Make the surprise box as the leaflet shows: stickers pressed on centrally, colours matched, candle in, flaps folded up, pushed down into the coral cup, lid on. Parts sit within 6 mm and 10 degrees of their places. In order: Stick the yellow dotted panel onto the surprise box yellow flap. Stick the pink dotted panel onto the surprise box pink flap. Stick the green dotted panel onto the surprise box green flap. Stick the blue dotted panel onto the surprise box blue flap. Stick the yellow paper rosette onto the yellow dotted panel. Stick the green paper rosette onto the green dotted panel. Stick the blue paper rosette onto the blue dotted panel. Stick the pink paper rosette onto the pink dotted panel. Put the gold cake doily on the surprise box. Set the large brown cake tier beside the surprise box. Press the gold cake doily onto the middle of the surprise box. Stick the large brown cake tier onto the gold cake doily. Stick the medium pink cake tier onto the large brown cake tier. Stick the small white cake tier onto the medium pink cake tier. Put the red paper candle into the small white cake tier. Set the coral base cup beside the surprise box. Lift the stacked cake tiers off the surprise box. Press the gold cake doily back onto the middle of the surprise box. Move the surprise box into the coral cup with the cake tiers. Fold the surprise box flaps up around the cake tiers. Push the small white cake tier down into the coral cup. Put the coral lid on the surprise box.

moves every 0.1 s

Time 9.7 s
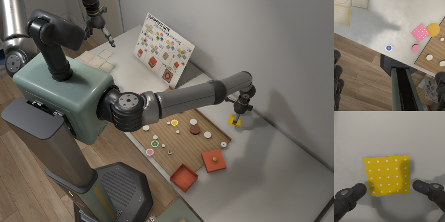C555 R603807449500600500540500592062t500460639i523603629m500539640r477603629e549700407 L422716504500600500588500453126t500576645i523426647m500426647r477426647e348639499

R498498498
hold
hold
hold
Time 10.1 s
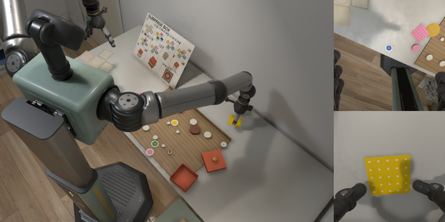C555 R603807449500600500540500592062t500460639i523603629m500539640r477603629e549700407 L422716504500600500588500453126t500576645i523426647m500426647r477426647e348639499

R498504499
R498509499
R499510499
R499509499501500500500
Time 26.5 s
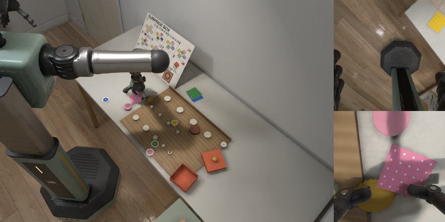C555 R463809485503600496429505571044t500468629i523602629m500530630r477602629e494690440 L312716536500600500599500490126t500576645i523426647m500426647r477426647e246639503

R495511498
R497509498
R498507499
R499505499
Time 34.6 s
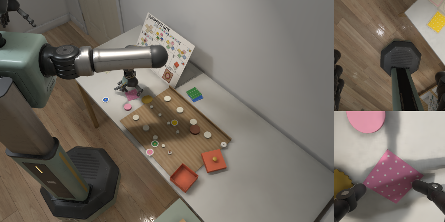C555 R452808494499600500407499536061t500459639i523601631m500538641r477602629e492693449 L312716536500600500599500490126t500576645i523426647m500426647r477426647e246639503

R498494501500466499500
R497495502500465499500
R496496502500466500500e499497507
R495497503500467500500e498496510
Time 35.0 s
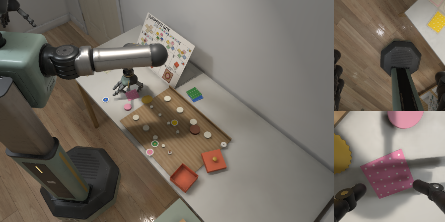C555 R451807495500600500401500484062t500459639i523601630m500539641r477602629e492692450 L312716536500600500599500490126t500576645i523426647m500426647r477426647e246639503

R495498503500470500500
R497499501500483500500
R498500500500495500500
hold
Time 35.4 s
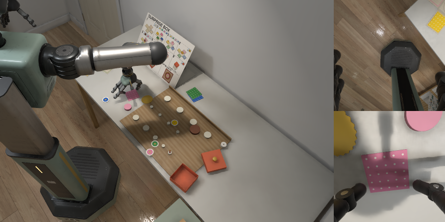C555 R450807496500600500407500463062t500459639i523601630m500539641r477602629e492691452 L312716536500600500599500490126t500576645i523426647m500426647r477426647e246639503

hold
R500499499
hold
R500499498
R501499498
hold
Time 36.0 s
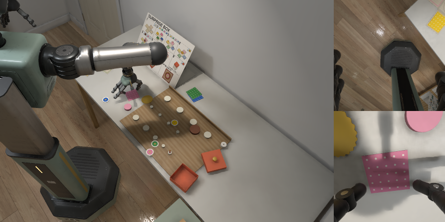C555 R451807496500600500407500464062t500459639i523601630m500539641r477602629e492691452 L312716536500600500599500490126t500576645i523426647m500426647r477426647e246639503

hold
R499500499500499500500
R499505498500497499500
R500510497500495499500
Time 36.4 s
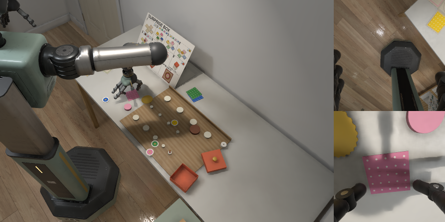C555 R451807496500600500407500463062t500459639i523601630m500539641r477602629e492692452 L312716536500600500599500490126t500576645i523426647m500426647r477426647e246639503

R500511497
R500510498500498500500
R500509499
R500508499
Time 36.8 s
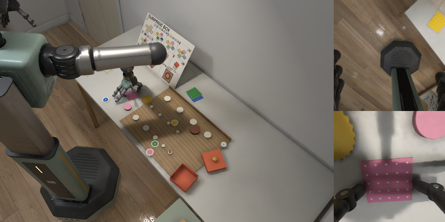C555 R451813495500600499409500458062t500459639i523601630m500539641r477602629e491693454 L312716536500600500599500490126t500576645i523426647m500426647r477426647e246639503

R499507499
R499507499
hold
Rm500500501
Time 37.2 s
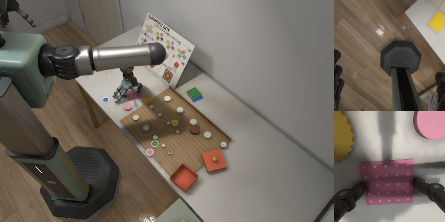C555 R451813495501600500409501458063t500458638i523601630m500539639r477602629e491694454 L312716535500600500599500490126t500576645i523426647m500426647r477426647e246639503

hold
hold
R499507499500500500500t500503498m500497498
Rt500506494m500494494
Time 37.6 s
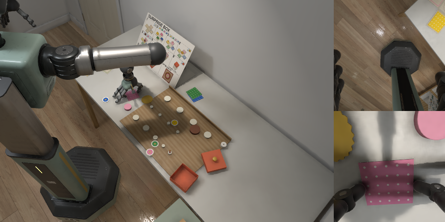C555 R451814495501600500409501458063t500458638i523601630m500539639r477602629e491694455 L312716536500600500599500490126t500576645i523426647m500426647r477426647e247639503

R499507500t500506494m500494494
R499506499t500506495
R498504498t500503502i500501499m500496500r500499501
Rt500505504i500498501m500492501r500496504
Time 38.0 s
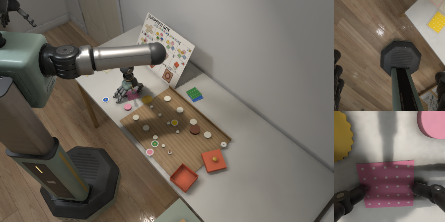C555 R451815495502600500409502458058t500460632i523601630m500536633r477602629e491694455 L312716536500600500599500490126t500576645i523426647m500426647r477426647e246639503

Rt500507503i500494505m500490500r500494505
Ri500493506r500494505
Rt500510499i500494505m500490497r500494505
Ri500495504r500494505
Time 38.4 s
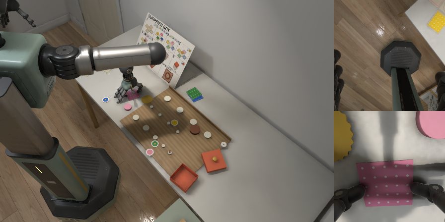C555 R451814495502600501409502458058t500459635i523595636m500535635r477596634e491694455 L312716536500600500599500490126t500576645i523426647m500426647r477426647e246639503

Rr500493505
hold
R498502498i500495504r500494504
R499489499500500500500t500509499m500492497r500493504
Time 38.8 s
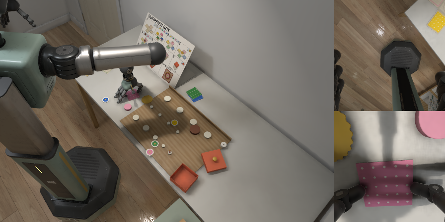C555 R451814495501600500409502458058t500459635i523593637m500535635r477593637e491694455 L312716536500600500599500490126t500576645i523426647m500426647r477426647e246639503

R499472500500500499500t500508499m500493498r500493504
R493456507500498499500t500507499i500500499m500493498
R483452514500497499500t500506499i500503497m500493498r500496502
R469465528500495500500t500505499i500505496m500494498r500499501e489487538
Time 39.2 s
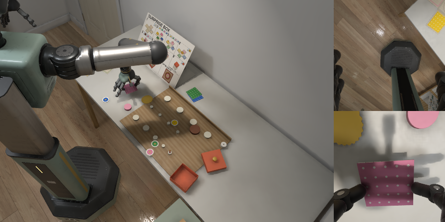C555 R448799499502600501410503456058t500460635i523587641m500536634r477586641e491690454 L313716536500600500599500490126t500576645i523426647m500426647r477426647e246639503

R457481541499492500500i500507495r500501500e479492561
R452493548499490500500r500503498e471498567
R451498547499490500500i500507495r500503498e464501564
R451499546500491500500r500503498e461500558
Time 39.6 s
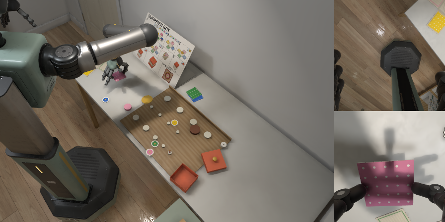C555 R431794516502600500416502445058t500460635i523590639m500536634r477587641e479688480 L312716536500600500599500490126t500576645i523426647m500426647r477426647e247639503

R451499545500491501500i500505496m500495499
R451498545500490501500
R451498545500490501500i500505496r500502499
R452499546501491501500
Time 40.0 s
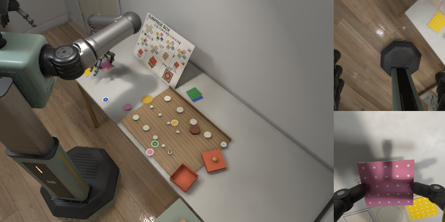C555 R407794539501600500426501432058t500460635i523591638m500536634r477590639e460689501 L312716536500600500599500490126t500576645i523426647m500426647r477426647e246639503

R452500546501491500500
R452499545500491500500r500501499e440500529
R453500544500491501500
R453503545500491501500
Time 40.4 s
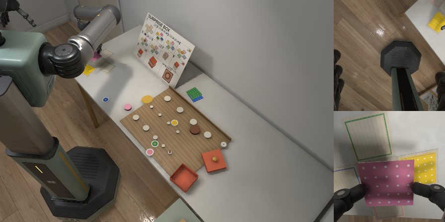C555 R387794560501600499436500423058t500460635i523593637m500536634r477591638e434690515 L312716536500600500599500490126t500576645i523426647m500426647r477426647e246638503

R455510542500492500500
R464517534501494500500e429515506
R474524525
R484524518501499501500
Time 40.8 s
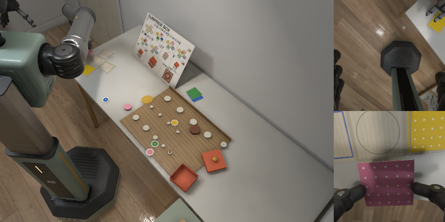C555 R370802576501600499444499417058t500460635i523593637m500536634r477592638e403697518 L312716536500600500599500490126t500576645i523426647m500426647r477426647e246639503

R490520510
R497512504502500500500
hold
hold
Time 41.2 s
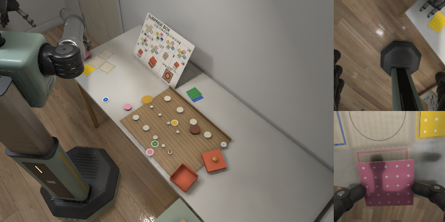C555 R367807580500600500445500417058t500460635i523593637m500536634r477592638e391704516 L312716536500600500599500490126t500576645i523426647m500426647r477426647e246638503

hold
hold
hold
R502498497
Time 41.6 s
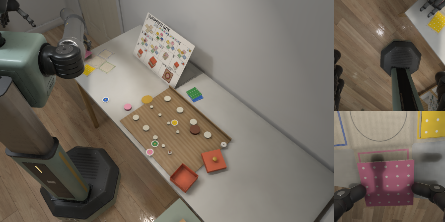C555 R367808580500600500444500417058t500460635i523593637m500536634r477592638e392703516 L312716536500600500599500490126t500576645i523426647m500426647r477426647e246639503

R502498496
hold
hold
hold
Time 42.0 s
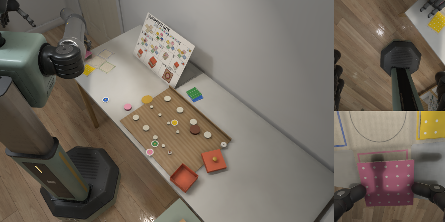C555 R367807579500600500444500417058t500460635i523593637m500536634r477592638e393703516 L312716536500600500599500490126t500576645i523426647m500426647r477426647e246639503

R504505498500500499500
R505511499
R502511498500500499500
R502508499
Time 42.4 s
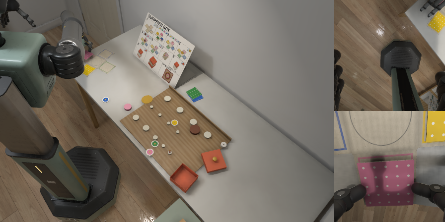C555 R368811580502600500444501417058t500460635i523593637m500536634r477592637e387707514 L312716536500600500599500490126t500576645i523426647m500426647r477426647e246639503

R502508498
R501507497e495508496
R501506496e498505498
R501506497e498505498
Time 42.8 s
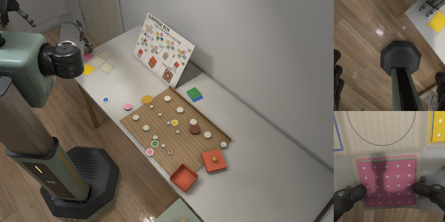C555 R368814580502600500444502417058t500461634i523593637m500537635r477592637e384711512 L312716536500600500599500490126t500576645i523426647m500426647r477426647e246638503

R501506496
R501505495499499500500
hold
hold
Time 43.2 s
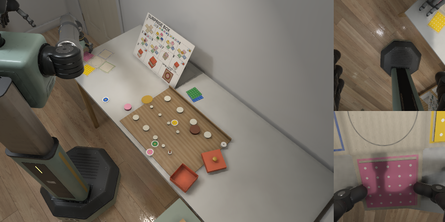C555 R369814581503600501444502417059t500462633i523593637m500539635r477592637e384711512 L312716536500600500599500490126t500576645i523426647m500426647r477426647e246639503

R501502496t500502500i500503498m500494499
R502499497500500500500t500501500i500501499m500498500
R502498497t500500501i500501500m500500501
R502495496t500500501m500501501
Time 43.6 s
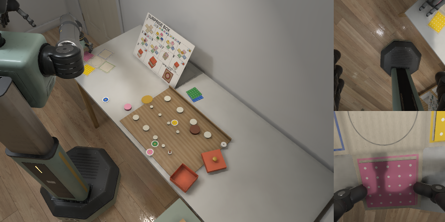C555 R368814581503600501444502417059t500462634i523594637m500538635r477592637e384710512 L312716536500600500599500490126t500576645i523426647m500426647r477426647e246639503

R502487496t500499502i500499501m500502502
R503476496t500497504i500501499m500503505r500503498
R509462494t500498504i500506495m500501505r500506495
R517454490i500508494r500508494
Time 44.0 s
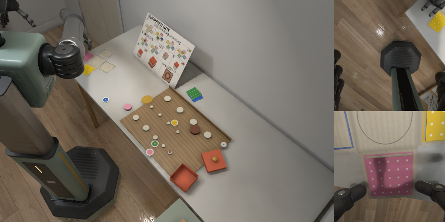C555 R370805580503600501444503417064t500460637i523593637m500542639r477594636e395700517 L312716536501600500599499490126t500576645i523426647m500426647r477426647e246639503

R535460484499499502500m500498501r500507494
R550474477499499502500i500507494r500505496
R554487476
R549495477499500502500m500499500
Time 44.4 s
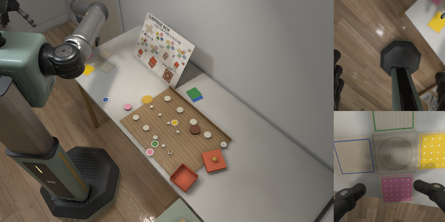C555 R388793572501600501445502417063t500459639i523601631m500540640r477601630e426688517 L312716536500600500599500490126t500576645i523426647m500426647r477426647e246639503

R539498481r500501499
R528498486i500501499
R514499492e510497496
R505499497e500498500
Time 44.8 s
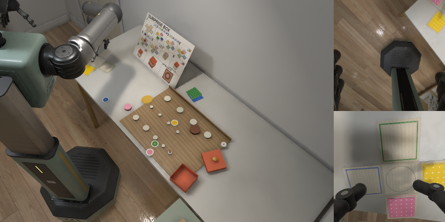C555 R400792566500600500445500417062t500460638i523602629m500540640r477602629e440686513 L312716536500600500599500490126t500576645i523426647m500426647r477426647e246639503

Re496500502
Rt500499500
hold
hold
R500500499
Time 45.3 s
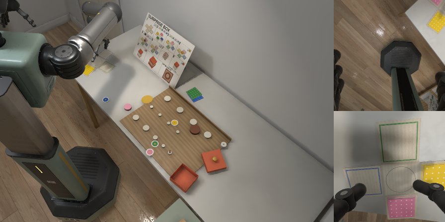C555 R401792566500600500445500417062t500459638i523603629m500539640r477602629e439686513 L312716536500600500599500490126t500576645i523426647m500426647r477426647e246639503

R500500500
hold
hold
hold
B503498495
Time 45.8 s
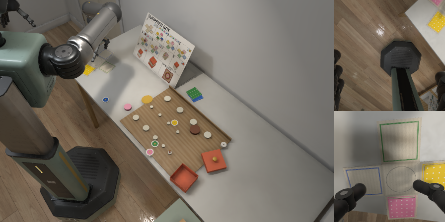C555 R401792566500600500445500417062t500459638i523603629m500539640r477602629e439686513 L312716536500600500599500490126t500576645i523426647m500426647r477426647e246639503

B513492482
B524484467
B530479459
B529480460
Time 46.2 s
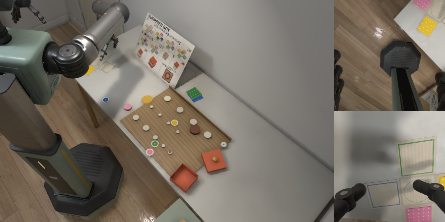C555 R419792569500600500438500422062t500459638i523603629m500539640r477602629e453686513 L328716546501600500598499481126t500576645i523426647m500426647r477426647e261639520

B521486472
hold
hold
hold
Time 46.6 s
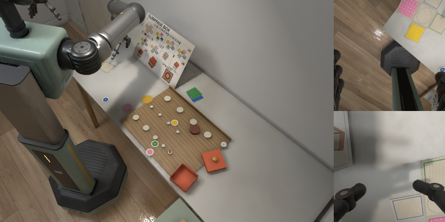C555 R432793571499600500434499425062t500459638i523603629m500539640r477602629e463685512 L341716552500600500597500477126t500576645i523426647m500426647r477426647e269639528

hold
hold
hold
hold
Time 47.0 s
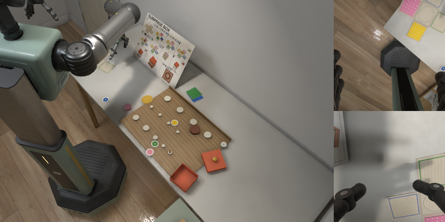C555 R431793571500600500434500425062t500459638i523603629m500539640r477602629e461686512 L339716552500600500597500477126t500576645i523426647m500426647r477426647e270639529

hold
hold
hold
R511499488500499500500t500503497m500497497
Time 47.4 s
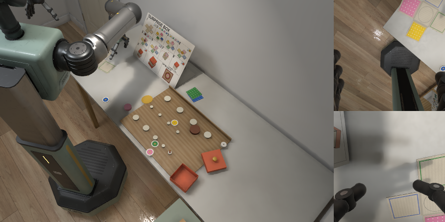C555 R431792570500600500434500425062t500459638i523603629m500539640r477602629e462686512 L339716552500600500597500477126t500576645i523426647m500426647r477426647e269639528

R525501477500498500500t500505493m500495493
R538501466500495500500m500495493
R544500458499490501500t500503495m500496493
R546499454499486501500m500496496
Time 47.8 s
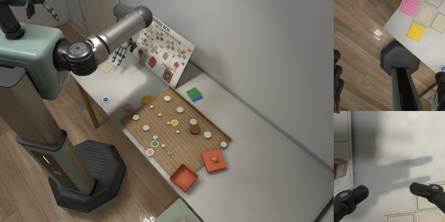C555 R445793557500600499440499420051t500464632i523603629m500533633r477602629e478684501 L339716552500600500597500477126t500576645i523426647m500426647r477426647e270639529

R546499453499484501500t500501498e537490461
R547500452499483500500t500501498
R547500454499482500500t500502499
R547500454498483500500t500500503i500499501m500496499r500500501e528503454
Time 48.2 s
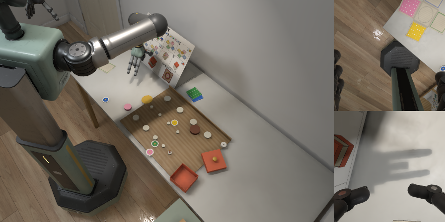C555 R466793536499600498463498407047t500466629i523603629m500531631r477602629e494680482 L339716552500600500597500477126t500576645i523426647m500426647r477426647e270639528

R547499453498483500500t500503502i500496503m500492497r500497503e525506451
R546500453498483500500t500502500i500500499m500501500r500500501e521506451
R547500453498482500500i500501499m500503501e518507450
R546499453498482500500r500502498
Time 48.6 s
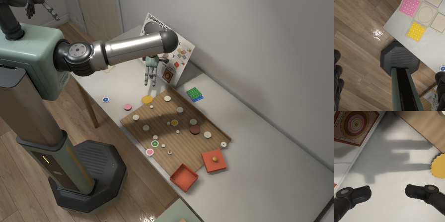C555 R486793516499600495488495401043t500468630i523601630m500529630r477601631e504683458 L340716552500600500597500477126t500576645i523426647m500426647r477426647e270639528

R546499453499483500500t500500499
R546499453499483500500
R546500453498482499500
R547500454498482499500
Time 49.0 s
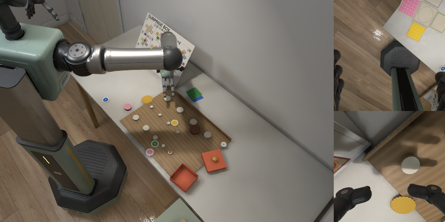C555 R507793495501600493515493401045t500468629i523603629m500531631r477602629e507685436 L340716552500600500597500477126t500576645i523426647m500426647r477426647e270639529

R549499457498482499500
R552499472499483499500
R553500491499483499500
R547505519499484499500
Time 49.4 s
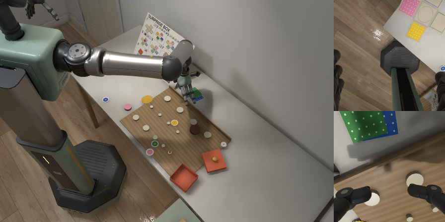C555 R527793483503600492537492407045t500468629i523603629m500531631r477602629e506687428 L340716552500600500597500477126t500576645i523426647m500426647r477426647e270639529

R536511540499487499500
R524521540499491499500
R516528530500495499500
R510527518
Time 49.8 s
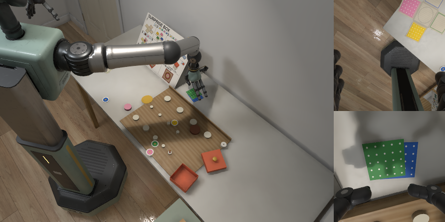C555 R544802498505599491553490416045t500468629i523603629m500531631r477602629e505689453 L340716553500600500597500477126t500576645i523426647m500426647r477426647e270639529

R504520509
R500510504
R499502501
hold
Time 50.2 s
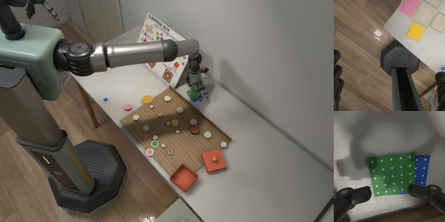C555 R545808500505599491553490416045t500468629i523603629m500531631r477602629e503693459 L340716552500600500597500477126t500576645i523426647m500426647r477426647e270639529

hold
hold
hold
hold
R498498499
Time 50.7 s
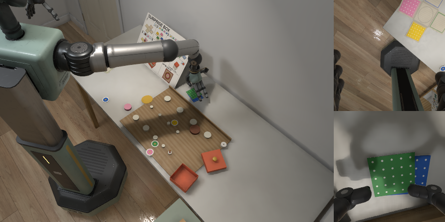C555 R545808501505599492553490416045t500468629i523603629m500531631r477602629e503693458 L340716552500600500597500477126t500576645i523426647m500426647r477426647e270639529

hold
hold
hold
R498502501500499500500
R498506503
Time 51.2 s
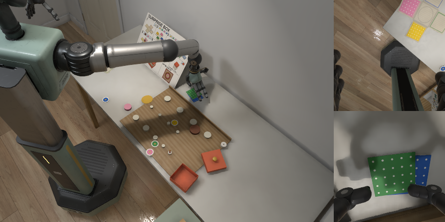C555 R545809501505599492554490416045t500468629i523603629m500531631r477602629e503693459 L340716552500600500597500477126t500576645i523426647m500426647r477426647e270639529

R498508503500499500500
R497509503500498500500
R497509502
R498508501
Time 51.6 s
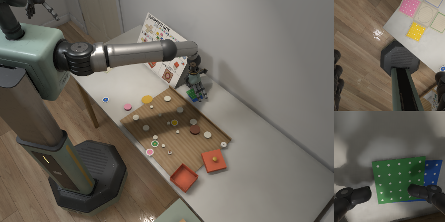C555 R545813502505599491555490417045t500468629i523603629m500531631r477602629e502696462 L340716552500600500597500477126t500576645i523426647m500426647r477426647e270639529

R499506500
R499505500500500499500
R498504499
R498503499
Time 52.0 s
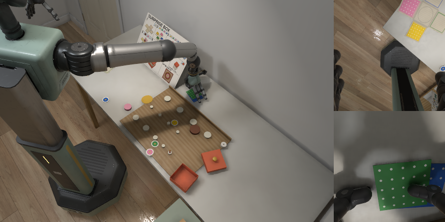C555 R545816503506599492555490417044t500469628i523603629m500531631r477602629e501698463 L339716552500600500597500477126t500576645i523426647m500426647r477426647e270639529

hold
R499502498t500498502
hold
hold
R499499498t500497503
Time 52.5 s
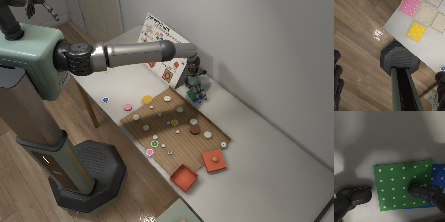C555 R545816503506600492555490417044t500469628i523603629m500531631r477602629e501698463 L339716552500600500597500477126t500576645i523426647m500426647r477426647e270639529

R500497497
R502497494
R504497490
R506498488
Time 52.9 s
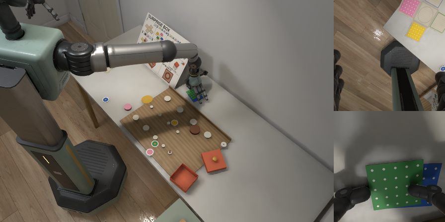C555 R546815501506599492555490417047t500466630i523603629m500531631r477602629e502697462 L340716552500600500597500477126t500576645i523426647m500426647r477426647e270639529

R506498488
R507499486t500501500
R508500484t500504499
R510501482t500507498
